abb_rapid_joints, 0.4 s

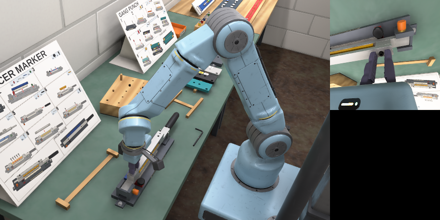R joints -34 26 5 119 -15 41 30, 399 261 946, 0 0 -100, 0 100 0, 17. Torso joints 519. Base. Camera 85 862 1717, 28 -73 -62, -90 -42 9
MoveAbsJ [-33.6,25.5,5.0,119.2,-14.5,41.2,30.5], vmax, fine, tool0;
g_MoveTo 16.8;
Set_torso [518.9];
Set_base [0.0,0.0,0.0];

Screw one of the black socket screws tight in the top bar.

MoveAbsJ [-21.5,25.8,20.5,120.7,-26.0,41.6,-11.9], vmax, fine, tool0;
